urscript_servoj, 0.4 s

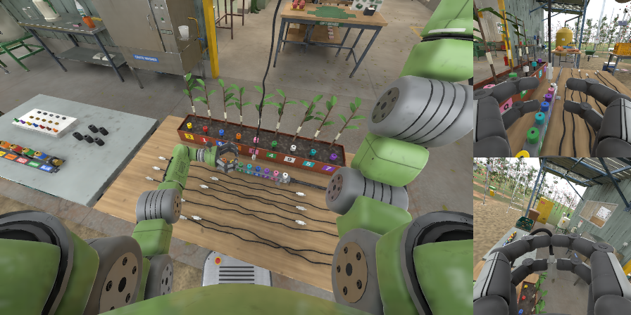R joints 22 68 67 21 126 -110 76, 548 -115 1630, 36 93 0, 84 -33 43, 0, tips 18 -8 132, 18 6 131, -18 11 128, -18 -12 128. L joints 6 -2 71 3 130 -124 25, 504 -10 961, -8 -100 0, -100 8 0, 34, tips 18 25 130, 18 -25 131, -18 -25 131, -18 25 131. Torso joints 697. Base. Head 0 55. Camera 106 -1 1533, 57 0 -82, 0 -100 0
servoj([0.3853, 1.1917, 1.1726, 0.3708, 2.2026, -1.9159, 1.3299]) # right
rq_move(255) # right
set_thumb([0.018, -0.008, 0.132]) # right
set_index([0.018, 0.006, 0.131]) # right
set_middle([-0.018, 0.011, 0.128]) # right
set_ring([-0.018, -0.012, 0.128]) # right
servoj([0.0982, -0.0317, 1.2448, 0.0470, 2.2748, -2.1678, 0.4396]) # left
rq_move(186) # left
set_thumb([0.018, 0.025, 0.130]) # left
set_index([0.018, -0.025, 0.131]) # left
set_middle([-0.018, -0.025, 0.131]) # left
set_ring([-0.018, 0.025, 0.131]) # left
set_torso([0.697])
set_base([0.000, 0.000, 0.0000])
set_head([0.0012, 0.9583])

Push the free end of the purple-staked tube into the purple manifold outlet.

servoj([0.3857, 1.2070, 1.1631, 0.3640, 2.2030, -1.9158, 1.3295]) # right
set_thumb([0.018, 0.018, 0.106]) # right
set_index([0.018, -0.031, 0.092]) # right
set_middle([-0.018, -0.023, 0.099]) # right
set_ring([-0.018, 0.023, 0.098]) # right
servoj([0.0137, 0.1214, 1.1537, 0.0300, 2.3029, -2.2205, 0.4912]) # left
rq_move(206) # left
set_thumb([0.018, 0.019, 0.129]) # left
set_index([0.018, -0.018, 0.129]) # left
set_middle([-0.018, -0.018, 0.129]) # left
set_ring([-0.018, 0.018, 0.129]) # left
set_torso([0.694])
set_base([0.000, 0.000, -0.0001])
